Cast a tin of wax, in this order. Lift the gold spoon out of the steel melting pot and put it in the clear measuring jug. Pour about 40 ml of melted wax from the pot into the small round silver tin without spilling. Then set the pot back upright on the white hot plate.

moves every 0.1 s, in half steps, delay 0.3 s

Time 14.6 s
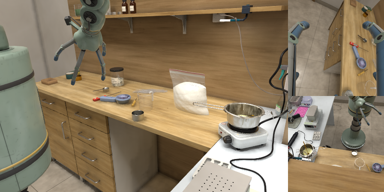C520 R437547472462567564593526528182t500400692i595469692m559581692r441581692l405469692e467452390

hold
R500504500
R500514500e500514500
R500528500e500528500
R500540500e500540500
R500550500e502550499
R500556500e503556500
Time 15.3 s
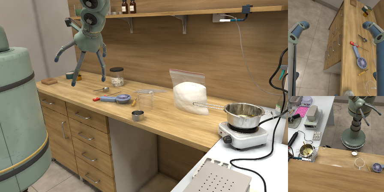C520 R437551472462567564593526527182t500400692i595469692m559581692r441581692l405469692e467456390

R500552500e503552500
R500546500e500546500
R500546500e500544500
R500544500e500544500
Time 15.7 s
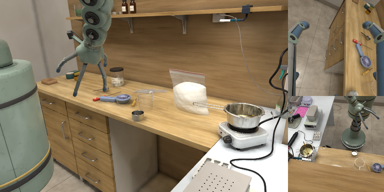C520 R437562472462567564593526527182t500400692i595469692m559581692r441581692l405469692e468467390

R500542500e500542500
R500542500e500542500
R500546500e500546500
R500544500e500544500
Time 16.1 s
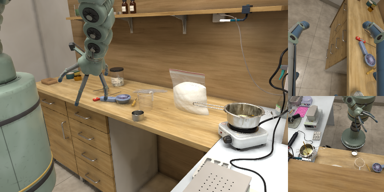C520 R437570472462567564593526527182t500400692i595469692m559581692r441581692l405469692e467476390

R499542498e500542500
R500538500e497538500
R500528500e494528499
Re494514499
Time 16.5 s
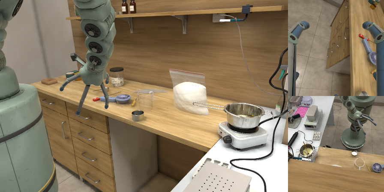C520 R437580472462567564593526528182t500400692i595469692m559581692r441581692l405469692e467485390

hold
hold
hold
hold
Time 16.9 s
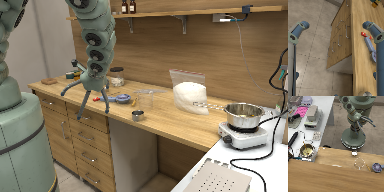C520 R437583472462567564593526527182t500400692i595469692m559581692r441581692l405469692e466489389

hold
R515506482493504507500t500505500i495501500m497496500r503496500l505501500
R532512463486508515500t500510500i490503500m494492500r506492500l510503500
R559520449480516517500t500511500i489504500m493491500r507491500l511504500
R578522445475520513500t500509500i490503500m494491500r506491500l510503500
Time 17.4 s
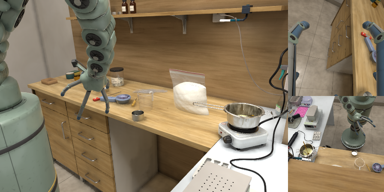C520 R438584470461567563592528526182t500402692i593470692m558579692r442579692l407470692e467488389

R597524446475522506500t500506500i490503500m494491500r506491500l510503500
R611524449474526498500t500505500i490503500m494491500r506491500l510503500
R616522453478526493500t500506500i490503500m494491500r506491500l510503500
R617518457479526491500t500507500i490503500m494491500r506491500l510503500
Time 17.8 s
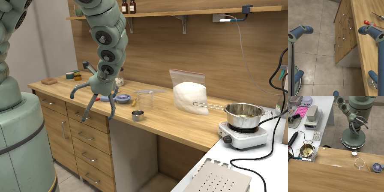C520 R450588460462572558591539511157t500414692i580474692m550568692r451568692l420474692e472485390

R620514462480526485500t500508500i490503500m494491500r506491500l510503500
R620508465480526482500t500509500i489503500m493491500r507491500l511503500
R622500465483526480500t500509500i489503500m493491500r507491500l511503500
R625494468485526479500t500509500i489504500m494491500r506491500l511504500
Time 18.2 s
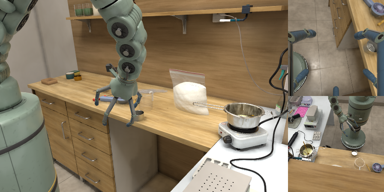C520 R478593449477583551593535486128t500424692i565479692m540555692r460555692l435479692e476482391

R624488471487524478500t500509500i496501500m497496500r503496500l504501500
R625482476490524475500t500509500i496501500m498497500r502497500l504501500
R622476478492522474500t500510500
R619468482492522474500t500501499i492502499m495494499r505494499l508502499
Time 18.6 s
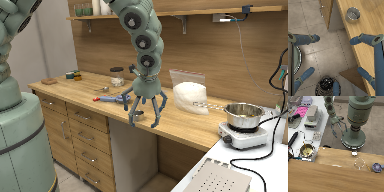C520 R505592441496590544592520467103t500437692i553483692m532545692r468545692l447483692e479480394

R618462488493522473500t500512499i479507497m487482497r513482497l521507497
R616456491495522472500t500503500i497501500m498498500r502498500l503501500
R615446497498520470500t500501500i509497501m505507501r495507501l491497501
R610442503501520470500i513496501l487496501
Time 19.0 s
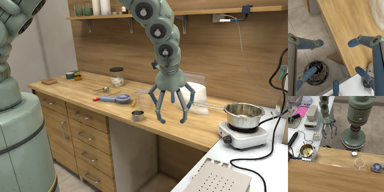C520 R531586437518591538588503453082t500446691i542486691m526536691r474536691l458486691e481478397

R603438508501518470500
R590442510500514473500
R570450509502512479500
R555460508503508483500
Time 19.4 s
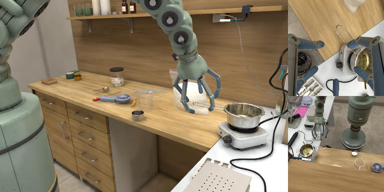C520 R555575437539586533580486441092t500447691i550484691m531542692r469542692l450484691e483476402

R531478505502506489500
R508494501501502494500
hold
hold
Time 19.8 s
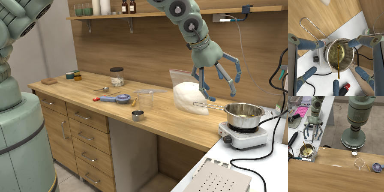C520 R568566438550581531574478437093t500447691i551484691m531543691r469543691l449484691e484476404

hold
R511510488501498502500t500506500i495502500m497495500r503495500l505502500
R524522471504496502500t500511500i489503500m493491500r507491500l511503500
R540538452508492504500t500512500i489504500m493490500r507490500l511504500
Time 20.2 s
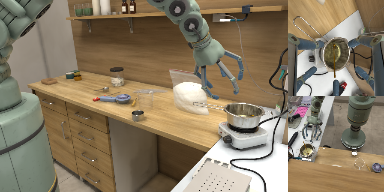C520 R568566438551580532574478437093t500447691i551484691m531543691r469543691l449484691e484476404

R551542437511490505500t500511500i489504500m493490500r507490500l511504500
R552550432511490505500t500511500i489504500m493490500r507490500l511504500e553586443
R549550438510490503500t500511500i489504500m493490500r507490500l511504500e551588444
R540542462508492501500t500511500i489504500m494491500r506491500l511504500e540578460
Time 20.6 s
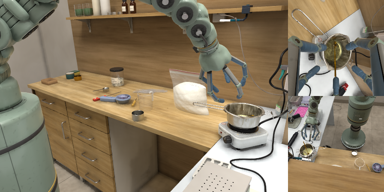C520 R573572432547580537577483439069t500460691i540487691m524533692r476533692l460487691e491487396

R527538483507496500500t500504500i496501500m497496500r503496500l504501500
R518532502t500503500i496501500m498497500r502497500l504501500
R517532507502500499500t500505499i493502498m495494498r505494498l507502498
R515528511t500501500i498501500m499499500r501499500l502501500
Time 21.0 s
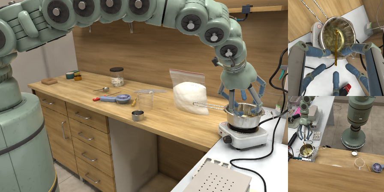C520 R582581421541580544582489444039t500474691i526492691m515521692r485521692l474492691e500503388

R511524512
R506514508t500498501
hold
hold
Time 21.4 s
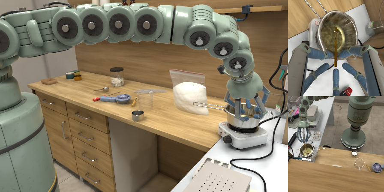C520 R585588423541579545582490444032t500477691i522493691m513518691r487518691l478493691e503512389

hold
hold
Rt500506500i496501500m497496500r503496500l504501500
hold
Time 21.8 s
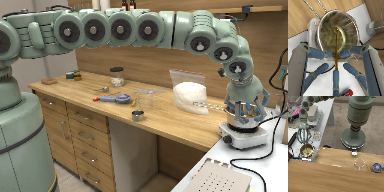C520 R586589424541579545582489444035t500476692i523493691m514519691r486519691l477493691e503512389

Rt500506500i496501500m497496500r503496500l504501500
Rt500505500i496501500m497496500r503496500l504501500
Rt500505500i496501500m497496500r503496500l504501500
Rt500506500i496501500m497496500r503496500l504501500
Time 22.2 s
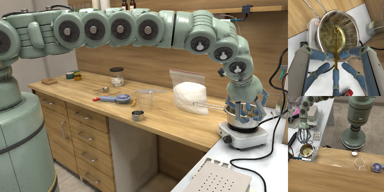C520 R586589424542579545582489444023t500483692i519494691m511515692r489515692l481494691e503512389

Rt500505500i496501500m497496500r503496500l504501500
Rt500505500i496501500m497496500r503496500l504501500
Rt500506500i496501500m497496500r503496500l504501500
Rt500500499i496501500m497496499r501499499l504501500
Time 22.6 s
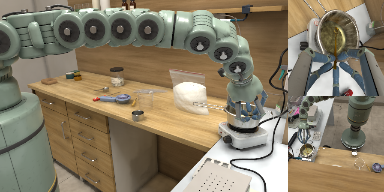C520 R586589424542579545582489444011t500489692i514495691m507510692r493510692l486495691e503512389

Rt500499499i496501500m497496500l504501500
Ri495502500m500499500l505502500
Ri495502500l501500500
Ri494502499
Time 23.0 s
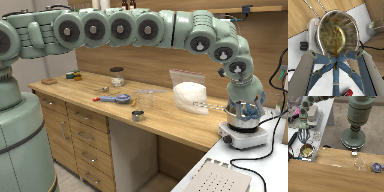C520 R586589424542579545582489444006t500491691i510497692m504506692r493509692l490497692e503512389

Ri497501498m498498499l502501499
Rt500507497i489504494m493490495r506491496l512504495
Rt500513495i481506491m488483491r511485492l519506492
Rt500514494i479507490m487482490r512483491l520506491
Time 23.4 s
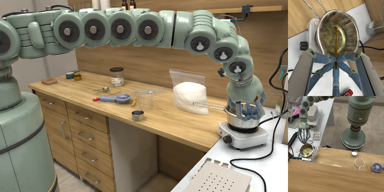C520 R586589424542579545582489444007t500490691i508497692m505507692r493509691l492497692e503512389

R500490500m487481489r512483490
R500472500i480507490
R500444500m486481489r513483490l519506491
R500418500t500513494i479507489m486480488l519506490
